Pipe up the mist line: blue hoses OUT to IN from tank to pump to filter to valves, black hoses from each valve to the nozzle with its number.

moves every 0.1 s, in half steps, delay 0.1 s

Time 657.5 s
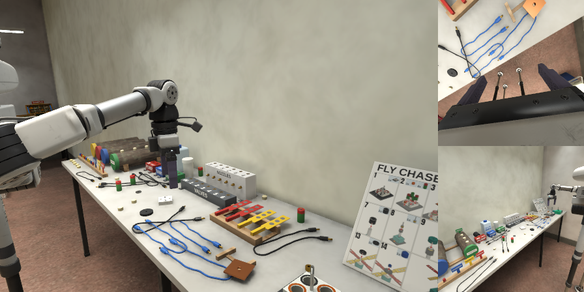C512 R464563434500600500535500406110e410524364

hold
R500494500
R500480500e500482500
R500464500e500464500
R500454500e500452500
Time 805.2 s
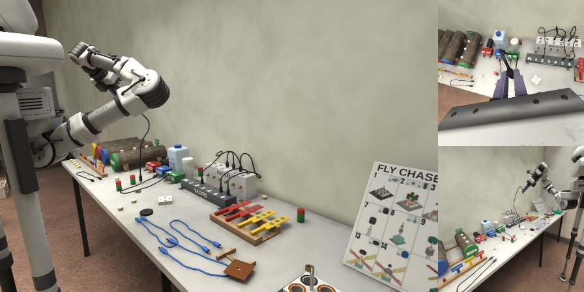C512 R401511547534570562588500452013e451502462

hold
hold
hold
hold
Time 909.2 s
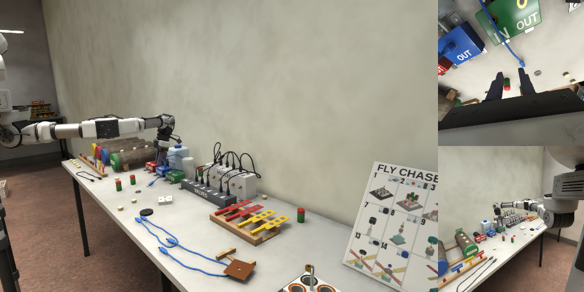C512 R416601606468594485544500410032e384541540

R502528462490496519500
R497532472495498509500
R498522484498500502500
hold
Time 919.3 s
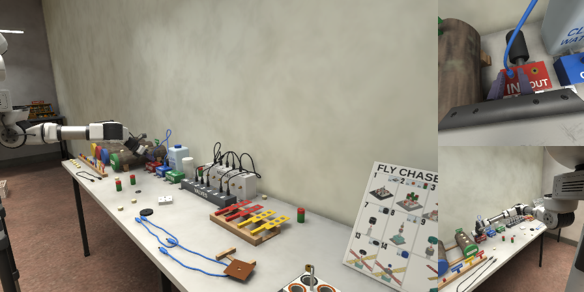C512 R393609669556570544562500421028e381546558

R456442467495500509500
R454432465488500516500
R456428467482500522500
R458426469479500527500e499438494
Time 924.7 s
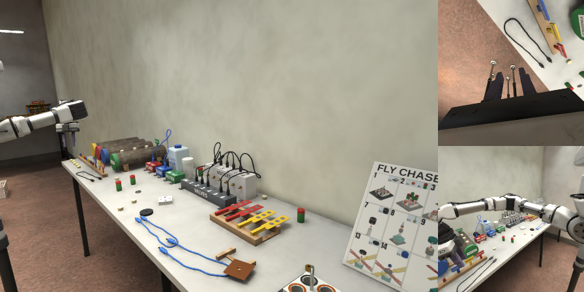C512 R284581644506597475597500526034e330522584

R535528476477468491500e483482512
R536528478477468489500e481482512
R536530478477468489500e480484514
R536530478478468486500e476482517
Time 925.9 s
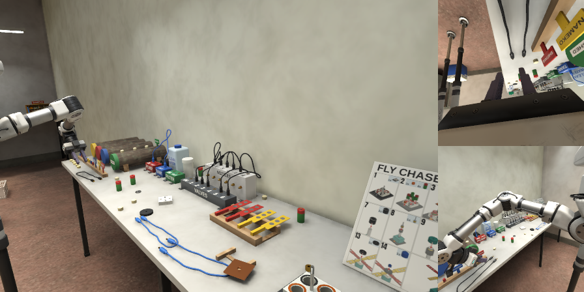C512 R307603630555571456562500578034e324522590

R517524490
hold
hold
hold
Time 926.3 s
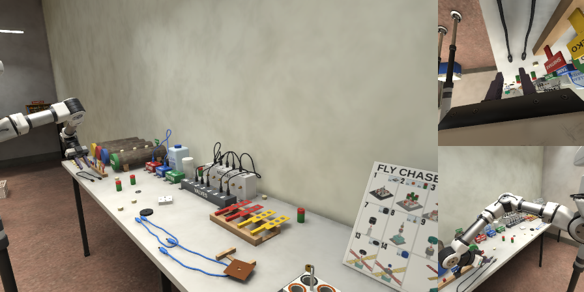C512 R310607628556571457561500579034e325523589

hold
R515504488500500500494
R531510474500500502500
R548520462502502504500
R552532460504504504500
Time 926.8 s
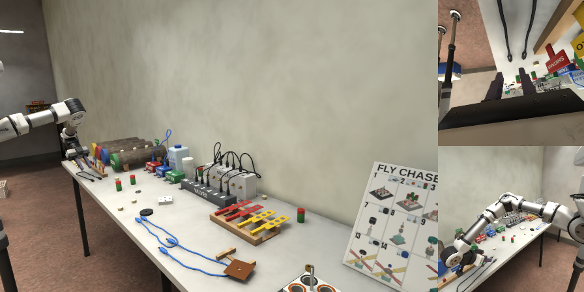C512 R314608625555571457561500579034e330523585

R537548470502506504500e526514477
R516556486
R504550498
R502542500502500500500
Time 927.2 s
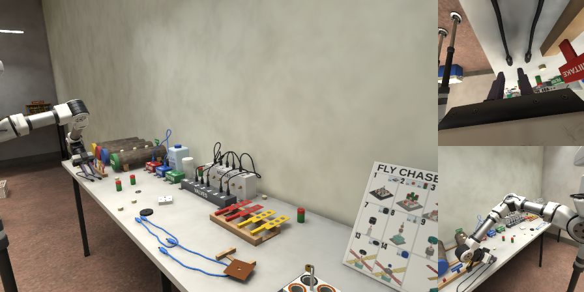C512 R320618620553573456564500577028e333527583

R500528500
R500518500
R500508500
hold
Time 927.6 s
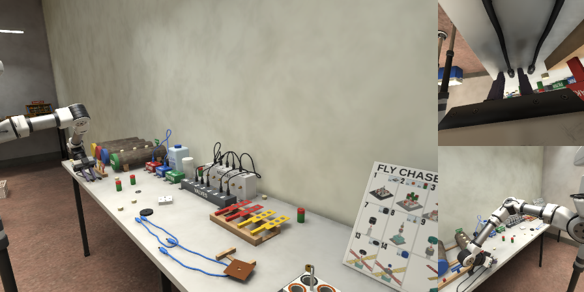C512 R320623620553573457564500577028e333530583

R500502500500500500472
hold
hold
hold
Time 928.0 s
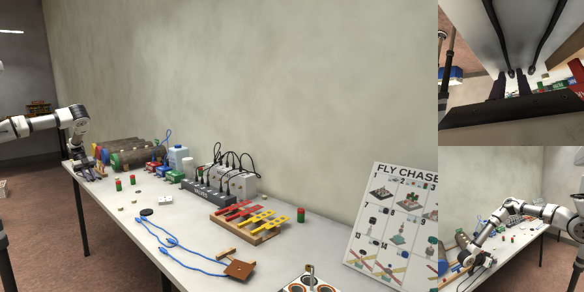C512 R320623620553573457564500577014e333530583

hold
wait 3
R502482502
R502460502
R500428500502502502500e506448481
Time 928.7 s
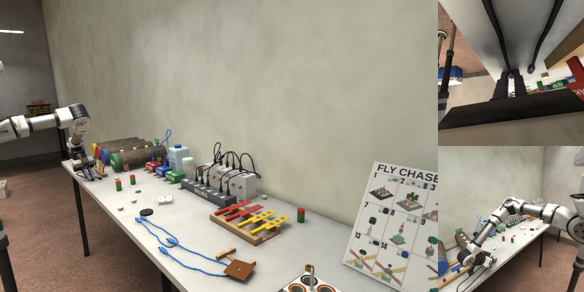C512 R320620620553573457564500577013e333528582

R498410498502504504500e507440475
R498396500507508509500e515430458
R498396500512512517500e522432443
R498402500519516522500
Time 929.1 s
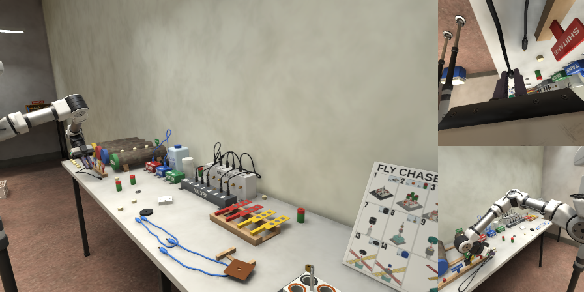C512 R320600620546579459567500574013e336515574

R496414498523520524500
R498426500525522521500
R496432500525522521500
R496432500525522521500e529492434
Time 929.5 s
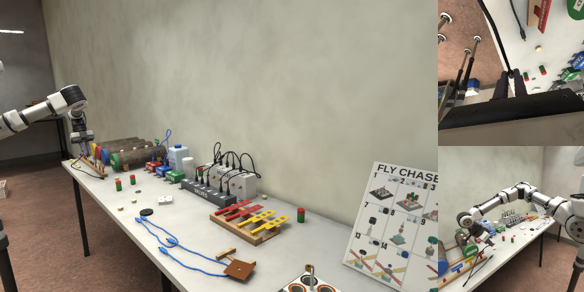C512 R319584620527591468577499564013e342507560

R494432501525524521500e531502434
R496432498526524519500
R494432501526522517500
R494432501528522515500e521512441
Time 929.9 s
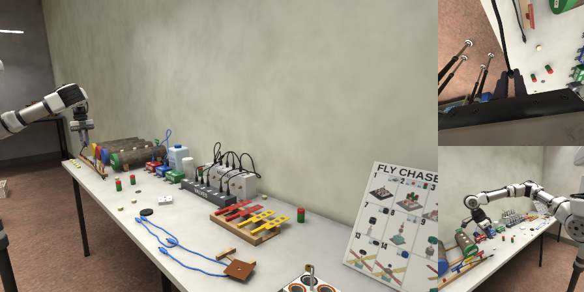C512 R318570620511598482586500550013e347506547

R494434501528522515500e524522443
R496434498530524515500
R496432500530524513500
R494432499530522513500
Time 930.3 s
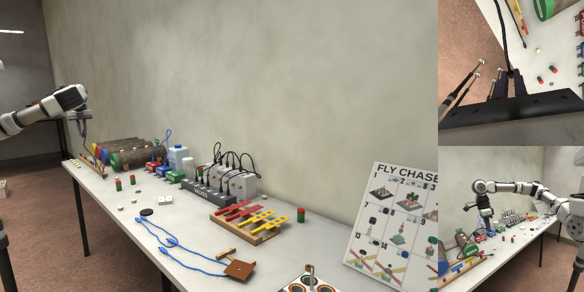C512 R317556620500600502593500536013e350508535

R494434501529522511500e503494443
R496434500531522508500e499490442
R496432500531522508500e498490444
R498430500531522506500
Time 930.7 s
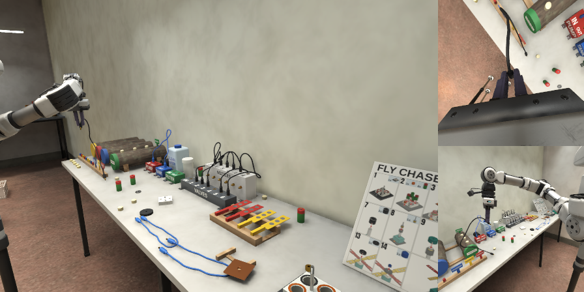C512 R316543620495597524598500521013e350507523

R498432500533522506500
R498432500533522504500
R498432500532522502500e492492453
R498432500532522500500e493494460
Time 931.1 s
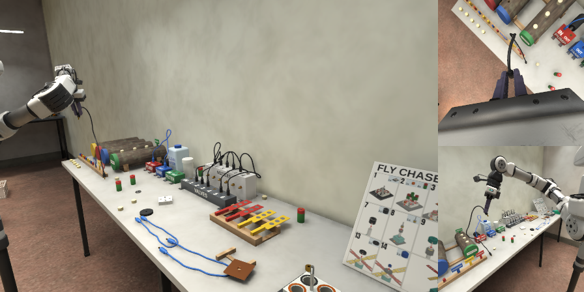C512 R316529620498589545600500505013e349506514

R498432500532524500500e501512476
R500426500532524500500e500508484
R506422497530526499500e491488477
R518418486524530495500e484472470
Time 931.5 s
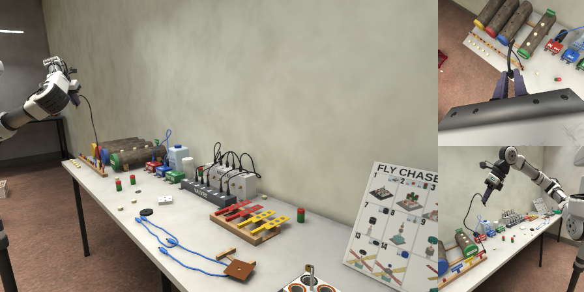C512 R316514620508577563599500488013e349506508

R535424472518532496500e492490479
R561450455512532499500e498514466
R582480440506528499500e498528446
R589500431502522498500e496534432
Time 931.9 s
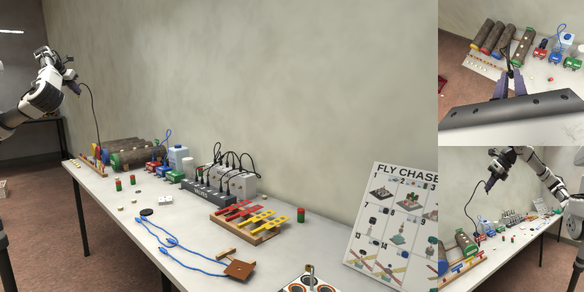C512 R327503611523571567594501467013e347507501

R583508434500514498500e495538436
R568510448498508500500e496536448
R552508462
R528504479
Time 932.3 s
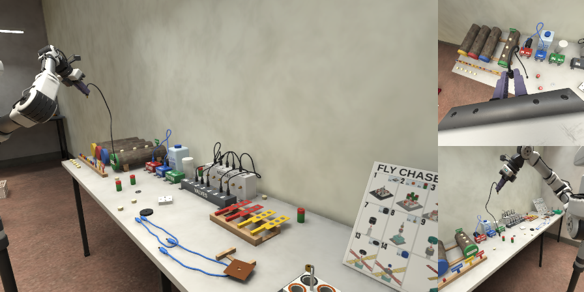C512 R341505600527571565592500461013e347514490

R511502491
hold
hold
hold
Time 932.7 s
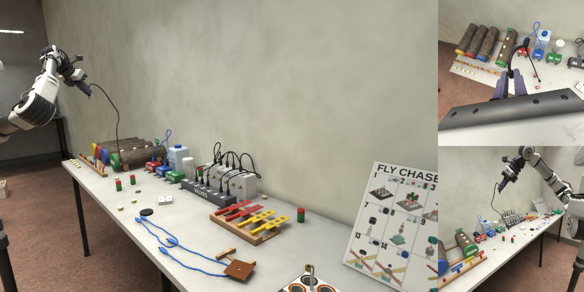C512 R342505599528571565592500461013e347515489

hold
B501500496
B503500488
B506499477
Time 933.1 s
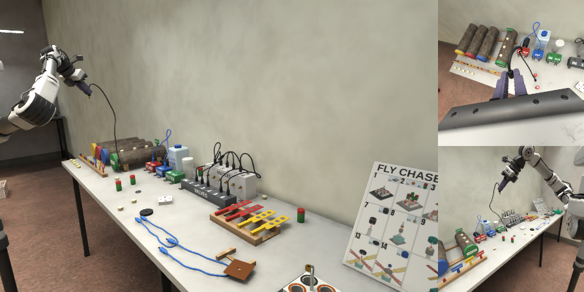C512 R344505598529571564591500459013e347515489

B509498467
B511498457
B513497447
B515497439
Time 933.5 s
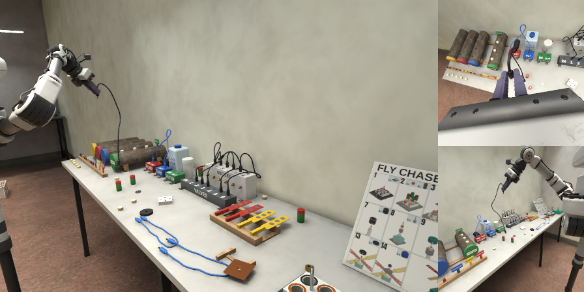C512 R360505590536571561586500449013e351515481

B517496432
B519496427
B520496422
B520496418
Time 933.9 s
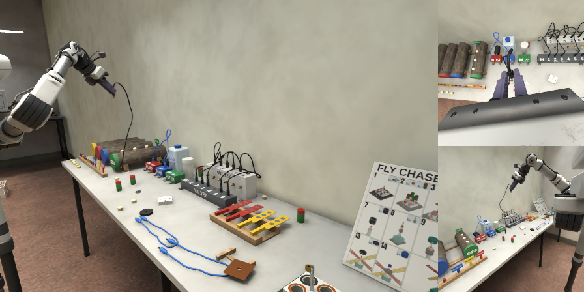C512 R387505572547571552574500433013e356515467

B520495416
B521495416
B521495417
B521495419
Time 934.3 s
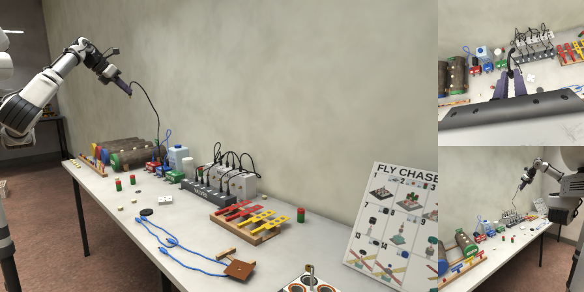C512 R413505543558571540557500418013e358515448

B519495423
B518496428
B516497435
R498498500500500498500 B515497442
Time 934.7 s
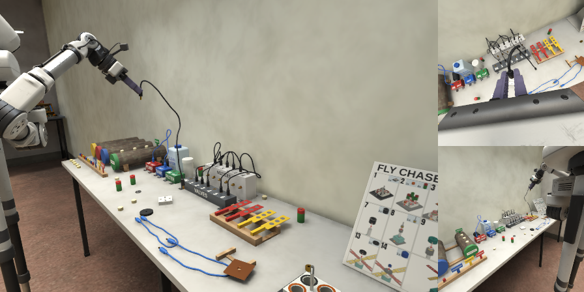C512 R430505514565571527538500408013e356515433

B512497451
B510498460
B507499470
B505499480
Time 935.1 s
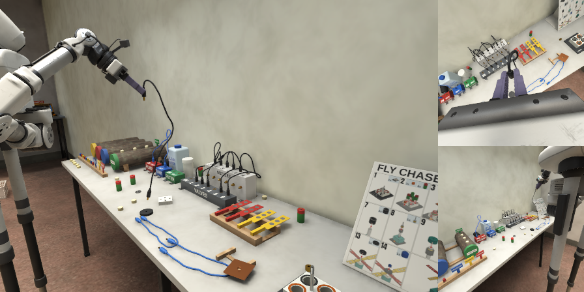C512 R436505496568571519527500404013e354515424

R500500502
hold
hold
hold
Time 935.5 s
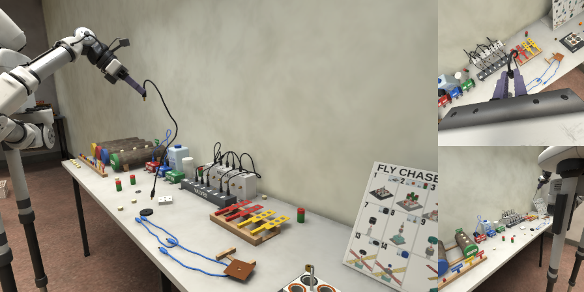C512 R437505494568571518526500403013e353515423

hold
hold
hold
hold
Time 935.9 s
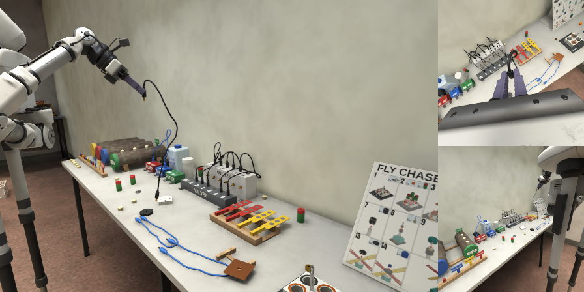C512 R437505494568571518526500403013e353515423

hold
hold
hold
hold
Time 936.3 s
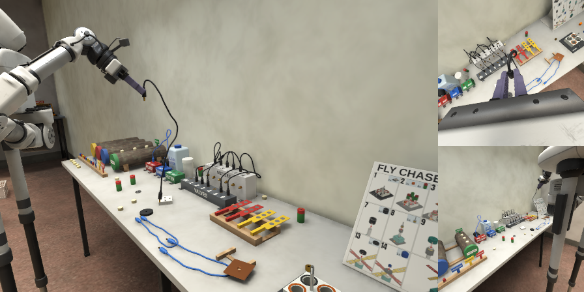C512 R437505494568571518526500403013e353515423

hold
hold
R500520502
R500542502
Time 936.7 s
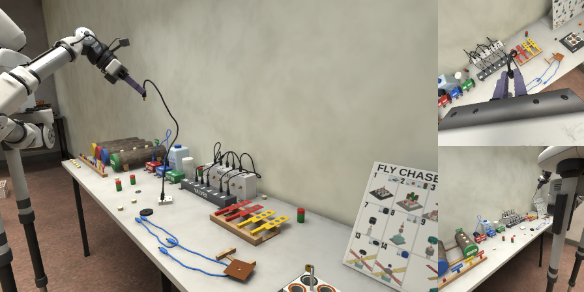C512 R437506494568571518526500403013e353516422

R500570502
R500588502e486550485
R500602504e482558484
R503606508e488560487
